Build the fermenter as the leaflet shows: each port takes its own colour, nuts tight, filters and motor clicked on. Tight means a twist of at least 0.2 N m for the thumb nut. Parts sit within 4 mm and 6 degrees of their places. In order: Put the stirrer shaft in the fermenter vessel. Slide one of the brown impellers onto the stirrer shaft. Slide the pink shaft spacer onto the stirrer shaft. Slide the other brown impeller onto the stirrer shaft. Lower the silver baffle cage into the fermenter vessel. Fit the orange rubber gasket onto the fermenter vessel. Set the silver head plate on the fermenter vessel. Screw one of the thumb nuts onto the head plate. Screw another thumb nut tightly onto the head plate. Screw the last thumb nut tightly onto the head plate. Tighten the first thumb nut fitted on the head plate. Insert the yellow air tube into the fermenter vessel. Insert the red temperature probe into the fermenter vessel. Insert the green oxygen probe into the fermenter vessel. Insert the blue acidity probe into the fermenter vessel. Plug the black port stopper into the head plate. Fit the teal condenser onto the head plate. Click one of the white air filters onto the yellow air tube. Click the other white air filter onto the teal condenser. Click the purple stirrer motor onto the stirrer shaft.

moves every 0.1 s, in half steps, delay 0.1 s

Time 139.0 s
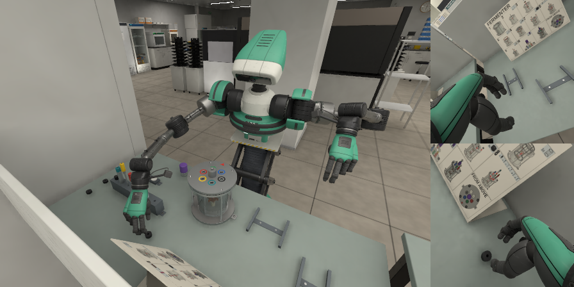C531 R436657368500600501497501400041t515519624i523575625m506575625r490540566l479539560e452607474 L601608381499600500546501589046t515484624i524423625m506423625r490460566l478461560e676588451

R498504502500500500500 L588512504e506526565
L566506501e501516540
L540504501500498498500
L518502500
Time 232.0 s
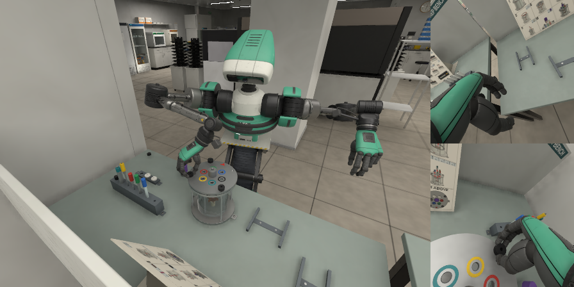C531 R475626404500600500404500472015t509531624i524559625m506562625r490543556l478542551e434564465 L627611393500600500529500596046t515484624i524423625m506423625r490460566l478461560e667594487

R497498504500518500500
R497498504500512500500
Rt516532486i497485494
hold
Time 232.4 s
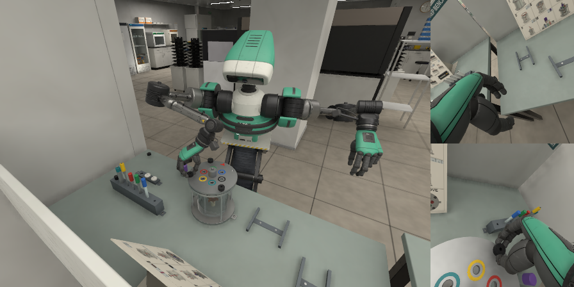C531 R475626405499600500401499483015t509531623i524560625m506561625r490543556l478542551e436562463 L627611394500600500529500596046t515484624i524423625m506423625r490460566l478461560e667595487

hold
Rt513525491i497488495m499489495
Rt504509498i499496499m500496499e504488501
Rt500499500i500501500m500501500
Rt500499500i500501500
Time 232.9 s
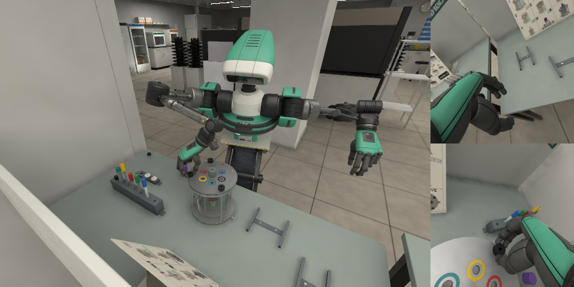C531 R475626405499600500401499483015t510530624i524560625m506561625r490543556l478542551e437561463 L627611394500600500529500596046t515484624i524423625m506423625r490460566l478461560e667595487

Rt500499500i500502500m500502500
R500500500t501499500i500502500m500503500
Rt502495500i500506500m500506500r500499501l500499501
Rt504489500i500511500m500511500r500499502l500498504
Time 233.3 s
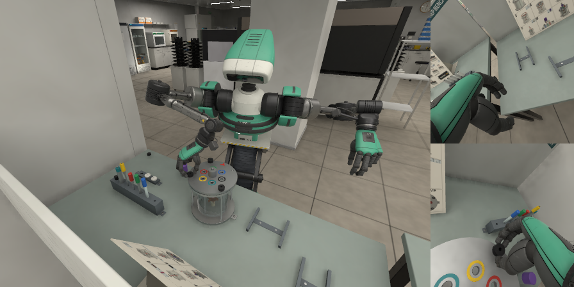C531 R475626405499600499401499484020t509528624i524563625m506563625r490543556l478542551e437560463 L627611394500600500529500596046t515484624i524423625m506423625r490460566l478461560e667594487

Rt505490500i500510500r500498506l500499503
Rt504495500i500507500m500506500r500499504l501499505
Rr500498504
Rm500501500r500498503l501499504
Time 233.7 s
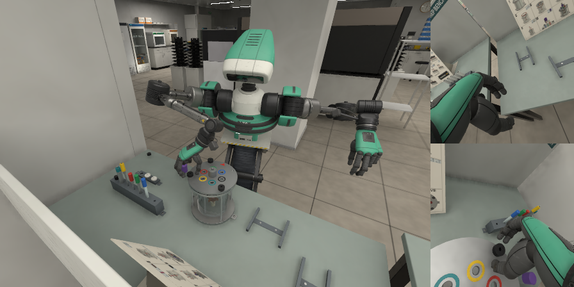C531 R475626405499600499401499484041t514518624i524574625m506574625r490541561l478540555e437560463 L627611394500600500529500596046t515484624i524423625m506423625r490460566l478461560e667594487

R500496500r500499503e504492501
R500478500e507472507
R500462502r500501502e508460513
R491460507l500500501e503458523
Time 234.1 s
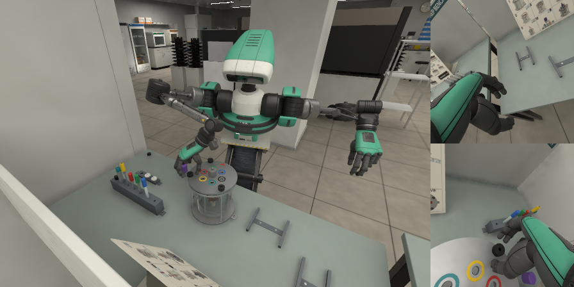C531 R475625405499600500401499484042t515518624i524575625m506575625r490539564l479539559e438558464 L627611394500600500529500596046t515484624i524423625m506423625r490460566l478461560e667594487

R480474515e490478527
R458484529502496500500e470494544
R438492540e453506562
R418500554500494500500e440518587
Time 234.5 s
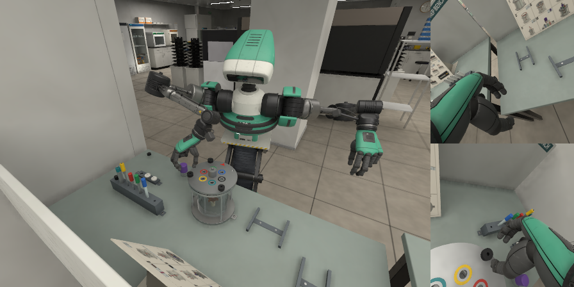C531 R470619408499600500402499483042t515518624i524575625m506575625r490540566l478539560e435552470 L627611394500600500529500596046t515484624i524423625m506423625r490460566l478461560e667594487

R407506562500494500500e436532605
R403514566500494500500e439552613
R402522568500494500500
R402528568502492502500
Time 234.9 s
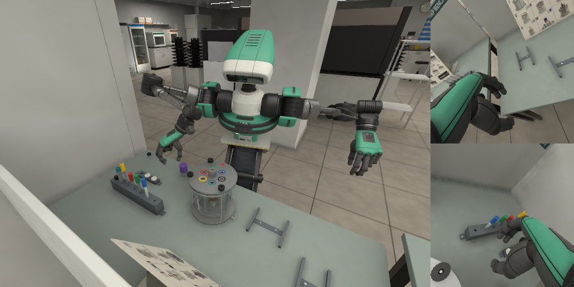C531 R451620420500600500402500478042t515518624i524575625m506575625r490540566l478539560e422560491 L627611394500600500529500596046t515484624i524423625m506423625r490460566l478461560e667595487

R407532566502492502500
R409538567500492500500
R410544569500494500500
R412550571502494502500e529590619
